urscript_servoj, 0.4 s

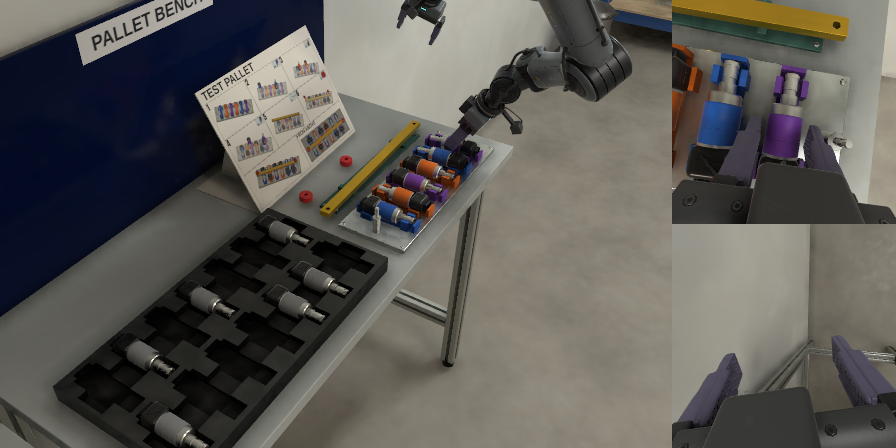R joints -33 -3 37 116 -14 -63 88, 230 -516 149, 25 -35 -90, -93 19 -33, 94. L joints -36 -4 -61 80 48 -19 -10, 80 -107 51, 47 -19 -86, -38 -93 0, 46. Torso joints 706. Base. Camera 87 1380 948, 15 -77 -63, -98 -20 0
servoj([-0.5687, -0.0495, 0.6456, 2.0183, -0.2451, -1.0959, 1.5415]) # right
rq_move(0) # right
servoj([-0.6257, -0.0687, -1.0723, 1.4009, 0.8389, -0.3380, -0.1820]) # left
rq_move(132) # left
set_torso([0.706])
set_base([0.000, 0.000, 0.0000])

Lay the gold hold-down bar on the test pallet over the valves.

servoj([-0.5680, -0.0491, 0.6449, 2.0195, -0.2445, -1.0976, 1.5418]) # right
servoj([-0.5944, 0.0687, -1.1281, 1.7585, 0.9070, -0.6796, -0.5959]) # left
set_base([0.000, 0.000, 0.0001])
